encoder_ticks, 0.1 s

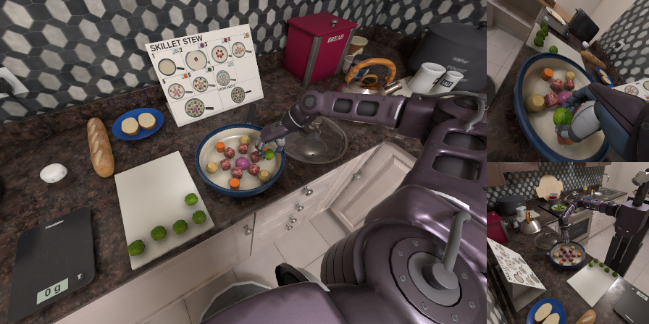R joints 93 81 -110 102 118 -47 -55, 425 -311 75, 0 0 -100, 50 86 0, 26, tips 13 20 104, 20 59 105, 5 58 105, -8 36 47, -18 35 43. Torso joints 730. Base. Camera 115 -40 542, 54 -30 -79, -50 -87 0
3101,2970,798,3208,3386,1513,1427,26,13,20,104,20,59,105,5,58,105,-8,36,47,-18,35,43,730,0,0,2048

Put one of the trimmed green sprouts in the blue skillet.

3056,2953,789,3189,3399,1559,1392,11,14,28,102,19,54,104,5,56,104,-9,35,47,-18,35,43,730,0,0,2048
